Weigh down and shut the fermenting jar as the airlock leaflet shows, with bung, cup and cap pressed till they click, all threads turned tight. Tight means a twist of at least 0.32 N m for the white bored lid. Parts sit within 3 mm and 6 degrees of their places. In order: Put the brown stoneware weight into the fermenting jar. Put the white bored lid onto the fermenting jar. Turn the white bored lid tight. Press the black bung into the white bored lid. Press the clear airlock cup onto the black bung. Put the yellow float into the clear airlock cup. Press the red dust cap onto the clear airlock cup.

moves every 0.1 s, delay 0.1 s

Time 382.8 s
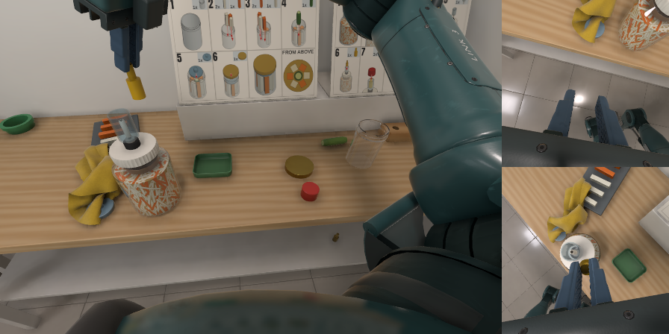C545 R446535343461591516538500592011e537510335 L413565278495591542599501511028e371548205

R483505493501498500500
R490507496500498500500
R495507499
R499504500
hold
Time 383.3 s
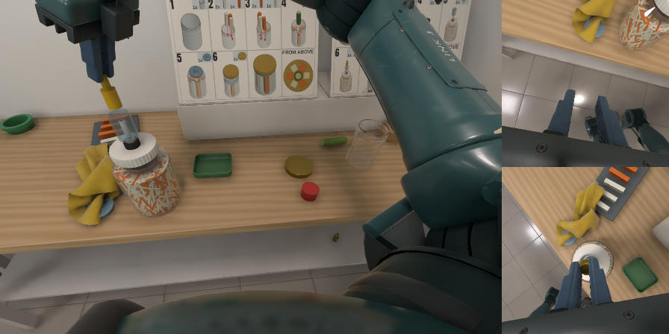C545 R439538340460591514535500594011e533511335 L413565278495591542599500511028e371548204

R500500500
hold
R500501500
R500505500
R500510500
R500515500
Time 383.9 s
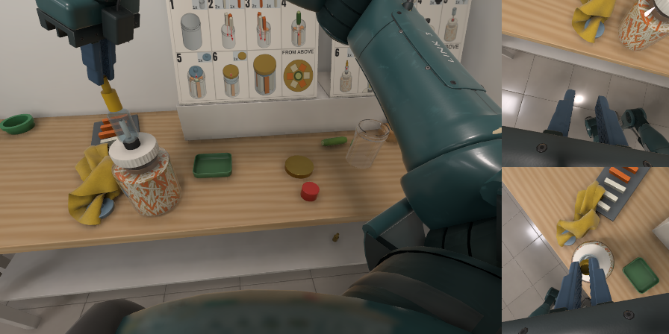C545 R439540340460591514535500594011e533512335 L413565278495591542599500511028e371548205

R500518500e503504502
R500519500
R500518500
R500516500
R500512500
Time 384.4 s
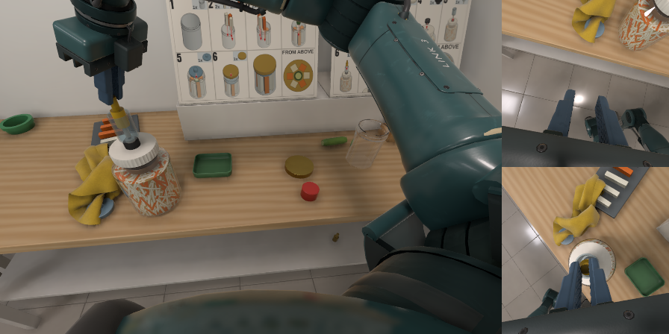C545 R439549340460591514535500594011e535515337 L413565278495591542599500511028e371548205

R500509500
R500506500
hold
hold
R500502500500500499519
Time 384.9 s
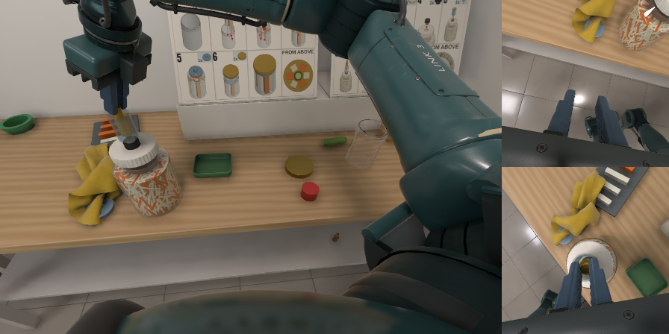C545 R439552340460590515535500594011e535516337 L413565278495591542599500511028e371548205

hold
R499502500500500500500
hold
R500499500
hold
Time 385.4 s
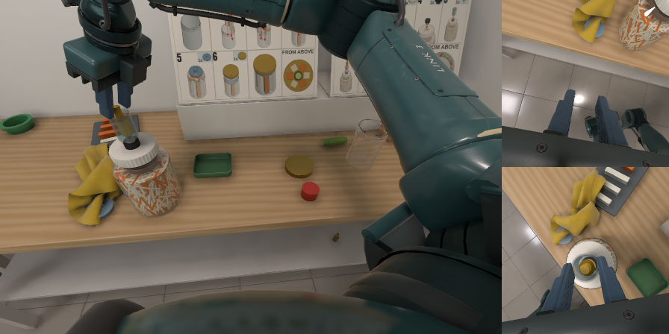C545 R439553340460591515535500594030e535516337 L413565278495591542599500511028e371548205

hold
hold
R502492500500500500532
R506486499
R519489501500503500500
R532497503500505500500
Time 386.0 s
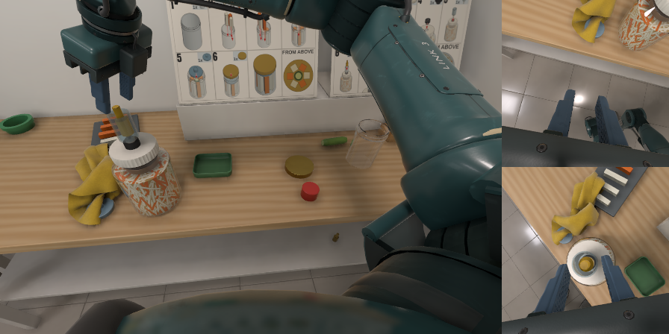C545 R443549340461591515537500593051e538515337 L413565278495591542599500511028e371548205

R545511507500507499500
R553523509500509499500
R557529510499510499500
R557529510499510499500
R556530510500510499500e553517490
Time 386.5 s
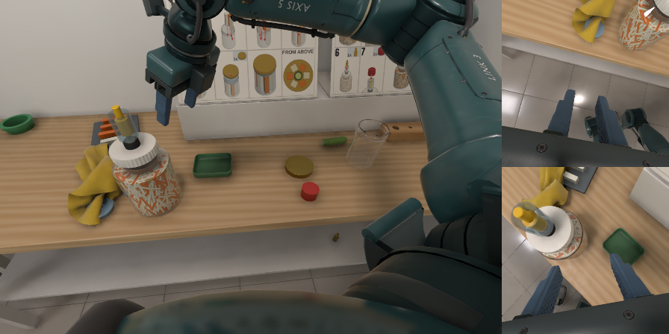C545 R471560344464591521552500586062e565522337 L413565278495591542599500511028e371548204

R557530510500510499500e554515484
R557529508499510499500
R557529506499510499500
R558530504499510499500
R557529500500510499500
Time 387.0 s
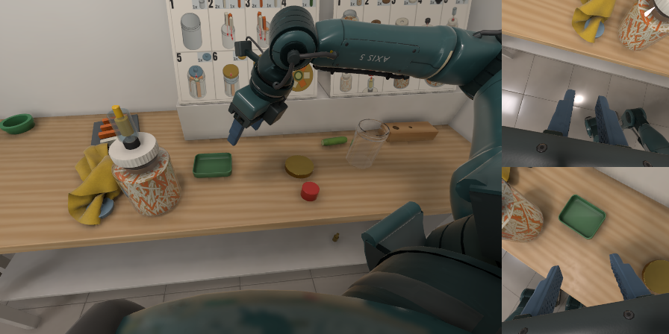C545 R502576348469591527567501574062e594532324 L413565278495591542599500511028e371548204

R556529495500510499500
R556529490500510499500
R551526484500509499500
R545523480499509499500
R538521481499508499500
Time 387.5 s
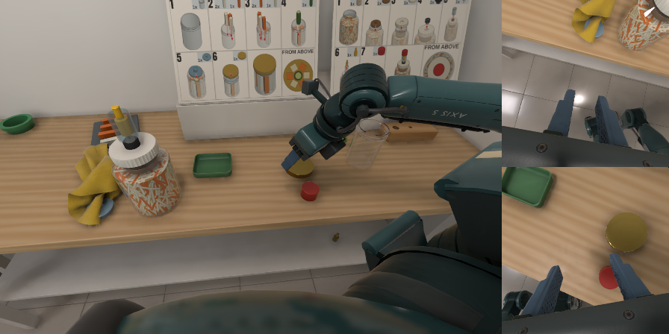C545 R532592341476592532580501560062e615539299 L413565278495591542599500511028e371548205

R530520485499507499500
R520520491500506499500e509503476
R513519496500505499500e504503488
R506515500
R501512502500502500500
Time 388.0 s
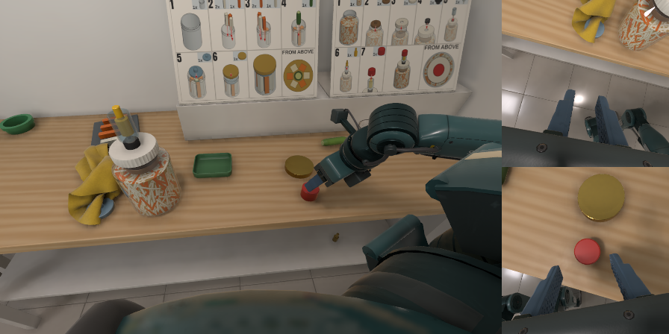C545 R540601337479592533585500553062e620540288 L413565278495591542599500511028e371548205

R499506502
hold
hold
R499507503
R497515507
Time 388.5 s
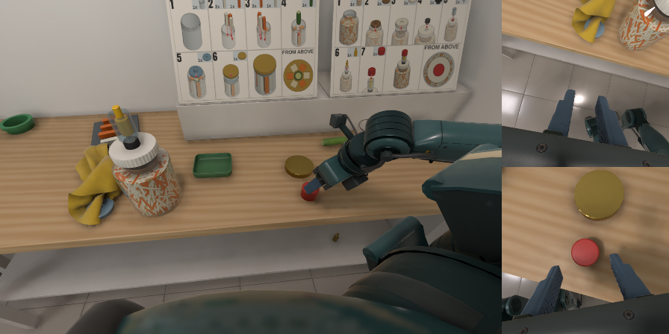C545 R540603338479592534585500552062e619540289 L413565278495591542599500511028e371548205

R496519508
R496518508
R496516506
R497513504
R498509503
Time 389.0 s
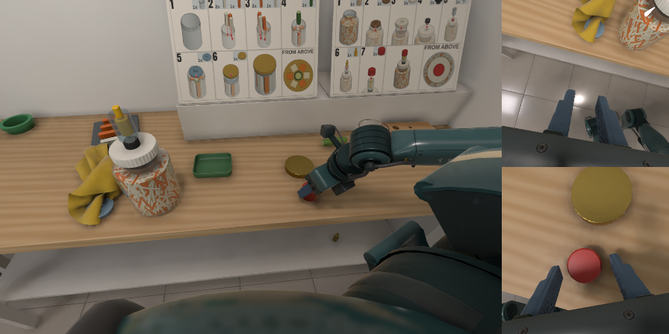C545 R538612342479592534585500552062e616540297 L413565278495591542599500511028e371548205

R499505502
R499502501
R500501501
hold
hold
R500500500500500500460
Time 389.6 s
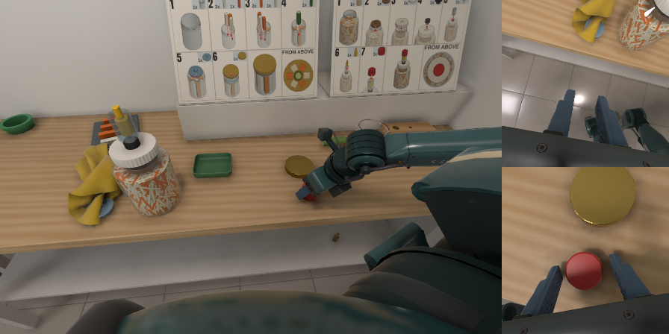C545 R538614343479592534585500552062e616540298 L413565278495591542599500511028e371548205

R500500500500500500460
R500500500500500500460
R500500500500500499460
R500500500500500499490
R500500500500500500490
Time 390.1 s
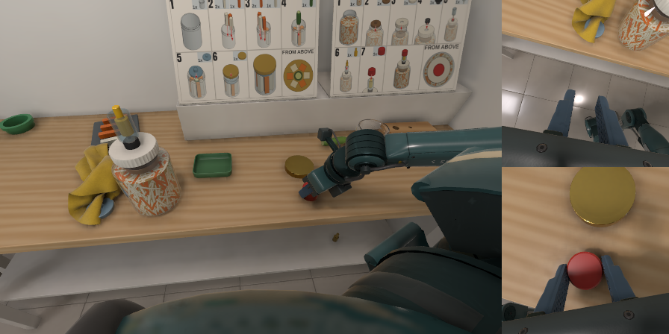C545 R538614343480592534585499552040e616540298 L413565278495591542599500511028e371548205

R500499500500500501490
R500494500500500500490
R498486500
R490477499499498500500
R480469499499496500500
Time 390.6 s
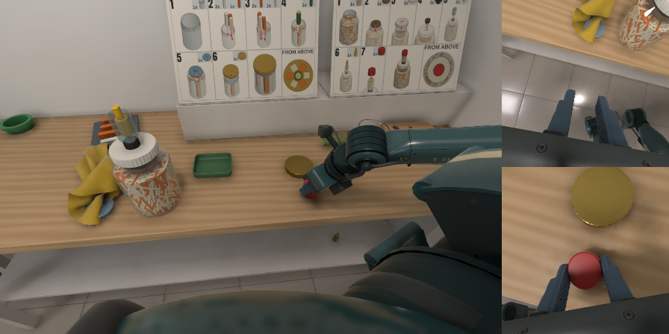C545 R537610343480592534585499553040e616539298 L413565278495591542599500511028e371548205

R466465498500493500500
R454464497500491500500
R448463497500489500500
R447464497500489501500e462486543
R447464497500489501500e458480540
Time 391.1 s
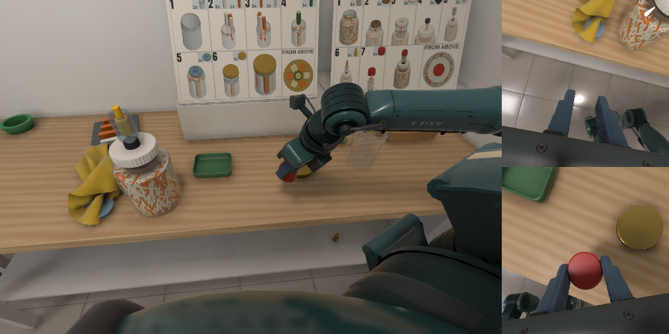C545 R512589341474592529574500567040e602536317 L413565278495591542599500511028e371548204

R447463497500489500500
R448463497500489500500
R448463497500489501500
R448463497500489501500
R448463497500489501500e452477515
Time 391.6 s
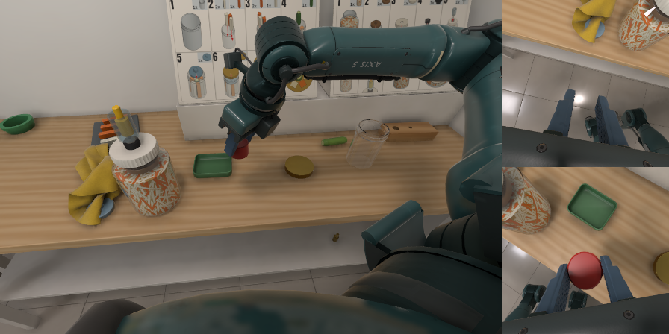C545 R487571340469592524561499579040e576524334 L413565278495591542599501511028e371548205

R449464497500490501500e453477510
R450464497500490501500
R454467497500490501500
R460471497500491500500
R466476498500493501500
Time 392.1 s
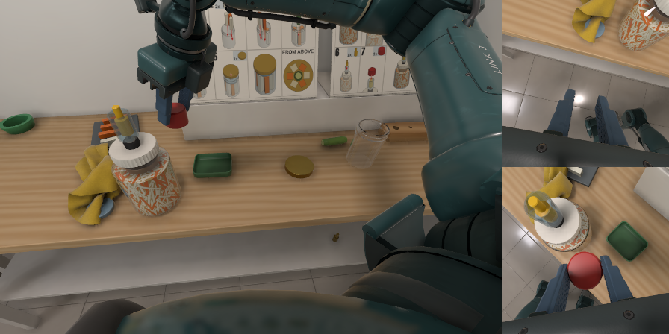C545 R460551338465592517544500590040e551514337 L413565278495591542599501511028e371548205

R472481498500494501500
R477485499501495501500
R482491499501497500500
R488498499500498500500
R494503500
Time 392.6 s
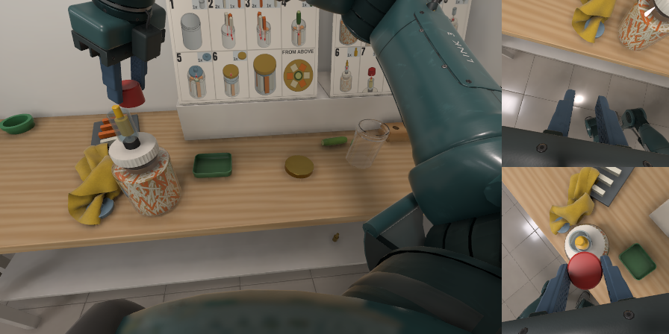C545 R447543337464592514536500593040e540511336 L413565278495591542599500511028e371548205

R498503501
hold
hold
R495501501
R490502503
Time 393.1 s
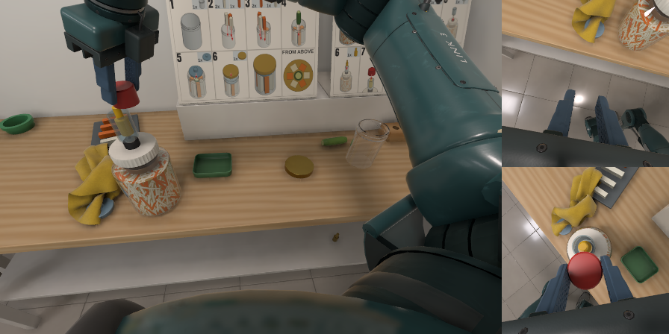C545 R446544337463592514536500593040e539511336 L413565278495591542599500511028e371548205

R487503505
R486503506
R488507504
R492511503
R496513502
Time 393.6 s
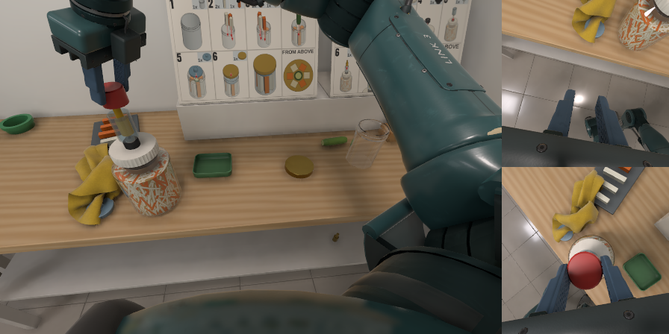C545 R439547339464592514535500594041e533513336 L413565278495591542599500511028e371548205

R499512501
R500509500
R500507500
R501507500
R501510501
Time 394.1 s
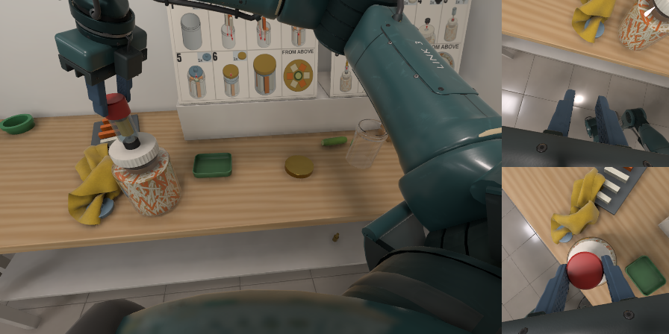C545 R438551340462592514535500594042e533515337 L413565278495591542599500511028e370548205

R501512502
R500513502
R500513502
R499509501
hold
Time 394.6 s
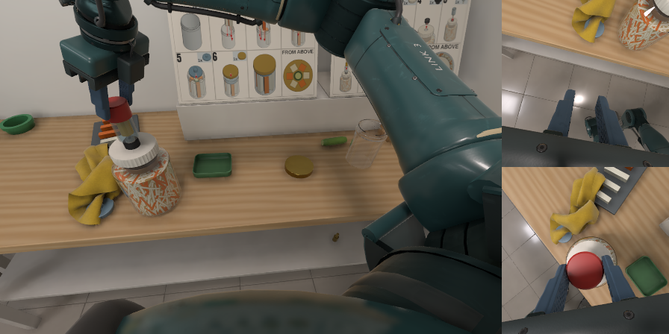C545 R438553340463592514535500594043e533516337 L413565278495591542599500511028e370548205

hold
R500506500
R501503500
R501501500
R501498500
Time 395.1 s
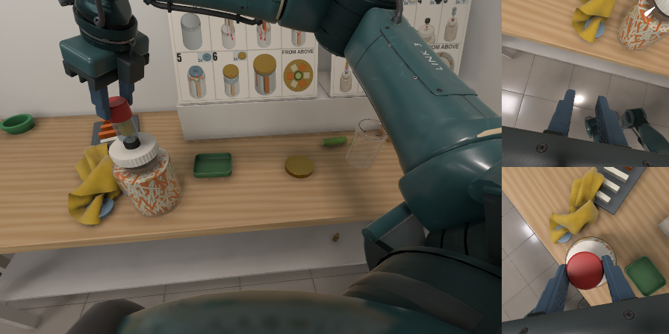C545 R439553340463592515535499594043e533515337 L413565278495591542599500511028e371548205

hold
hold
R501498499500500500522
hold
hold
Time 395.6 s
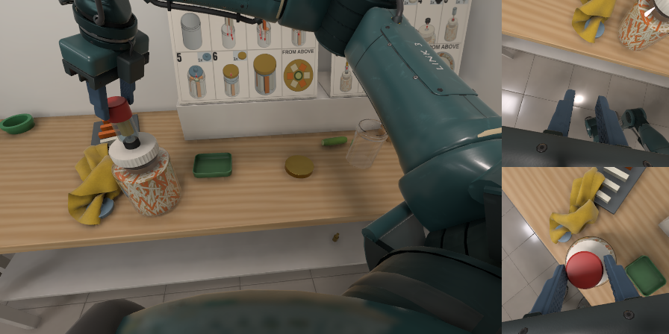C545 R439552340463592514535499594057e533515337 L413565278495591542599500511028e370548205

hold
hold
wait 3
R501493500
R504484499
R511474499e509486497
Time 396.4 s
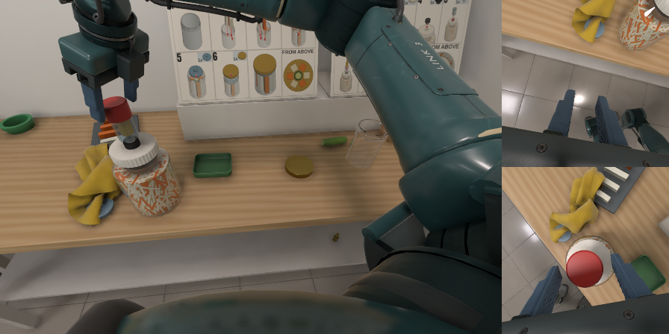C545 R439550339463592514535500594065e534514336 L413565278495591542599500511028e371548205

R519470501e516485497
R532480506e529494501
R544495512e542504504
R551504516e549509503
R551506515
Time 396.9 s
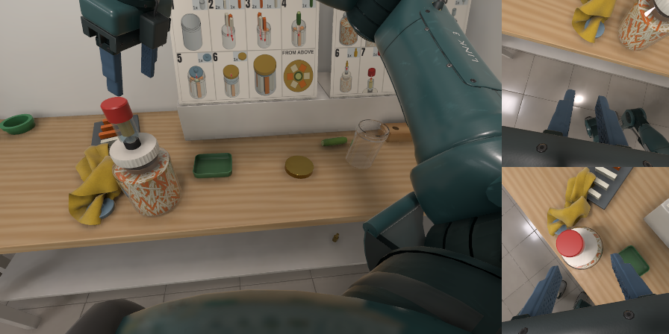C545 R456542343463592514535500594065e552513336 L413565278495591542599500511028e371548204

R549506515
R548505515
R543505513
R536505511
R526503508
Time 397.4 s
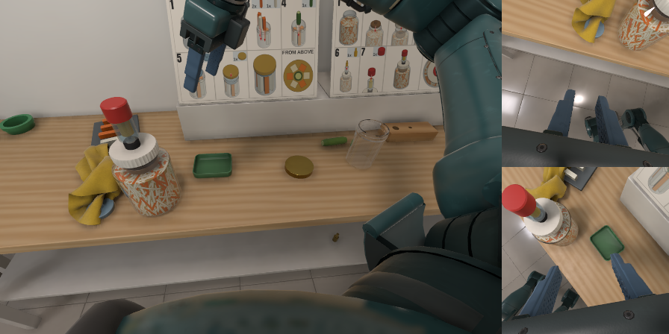C545 R481544350463592514535500594065e574519334 L413565278495591542599500511028e370548204

R518502505
R509501503
hold
hold
R500500500
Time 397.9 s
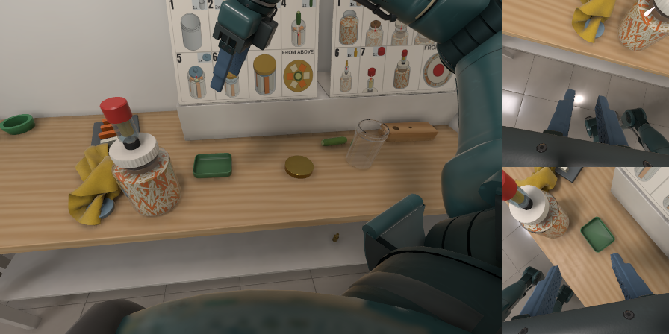C545 R488545352463592514535500594065e578521332 L413565278495591542599500511028e371548204

hold
hold
hold
hold
hold
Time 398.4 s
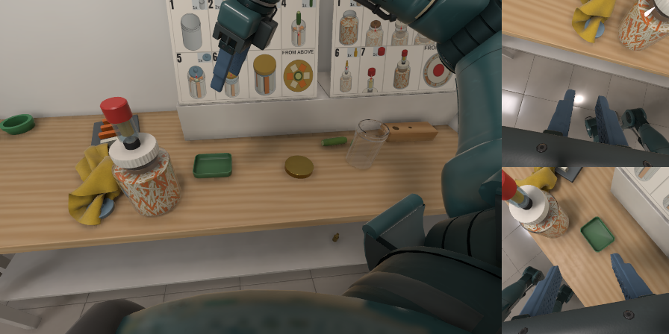C545 R488545352463592514535500594065e578521332 L413565278495591542599500511028e371548204

hold
hold
hold
hold
hold
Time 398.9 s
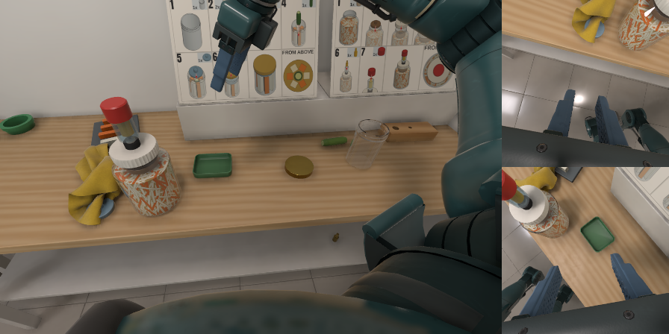C545 R488545353463592514535500594065e577521332 L413565278495591542599500511028e371548204

done
